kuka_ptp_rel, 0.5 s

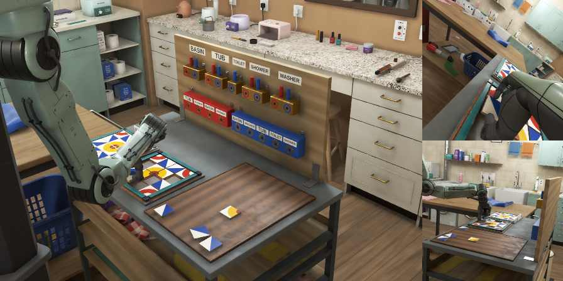R joints -7 13 84 35 -82 -63, 565 189 27, -3 4 -100, 32 95 3, 25, tips 23 26 129, 23 86 131, 8 54 76, -13 52 68. Torso joints 767. Base. Camera -563 -786 893, 78 44 -45, 48 -88 -4

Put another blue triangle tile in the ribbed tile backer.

PTP_REL {A1 0.06, A2 0.32, A3 -2.24, A4 0.22, A5 1.04, A6 -0.41}
GRIP(10.3)
